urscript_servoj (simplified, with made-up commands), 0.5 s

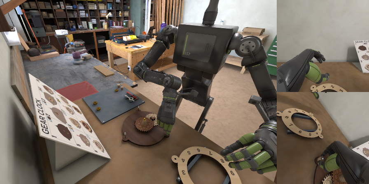R joints 51 8 -68 93 24 -76 45, 488 88 889, 3 1 -100, 89 45 3, 4, tips 17 34 124, 16 60 125, 6 45 63, -10 43 56, -22 41 51. L joints 7 39 5 105 63 -30 15, 564 309 1022, 60 -55 -58, -78 -24 -58, 45, tips 15 -17 124, 24 -77 125, 7 -77 125, -10 -40 66, -21 -39 60. Torso joints 459. Base. Camera 886 252 1362, -63 -55 -54, -67 75 2
right: servoj([0.8970, 0.1395, -1.1953, 1.6180, 0.4140, -1.3285, 0.7927])
right: rq_move(244)
right: set_thumb([0.017, 0.034, 0.124])
right: set_index([0.016, 0.060, 0.125])
right: set_middle([0.006, 0.045, 0.063])
right: set_ring([-0.010, 0.043, 0.056])
right: set_little([-0.022, 0.041, 0.051])
left: servoj([0.1183, 0.6776, 0.0812, 1.8388, 1.0956, -0.5277, 0.2598])
left: rq_move(136)
left: set_thumb([0.015, -0.017, 0.124])
left: set_index([0.024, -0.077, 0.125])
left: set_middle([0.007, -0.077, 0.125])
left: set_ring([-0.010, -0.040, 0.066])
left: set_little([-0.021, -0.039, 0.060])
set_torso([0.459])
set_base([0.000, 0.000, 0.0000])

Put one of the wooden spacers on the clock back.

right: servoj([0.8899, 0.1405, -1.1989, 1.6115, 0.4077, -1.3173, 0.7926])
right: rq_move(255)
right: set_thumb([0.018, 0.050, 0.118])
right: set_index([0.019, 0.043, 0.119])
right: set_little([-0.021, 0.041, 0.051])
left: rq_move(137)
left: set_thumb([0.015, -0.018, 0.124])
left: set_middle([0.006, -0.077, 0.125])
left: set_little([-0.022, -0.039, 0.060])
set_base([0.000, 0.000, 0.0001])
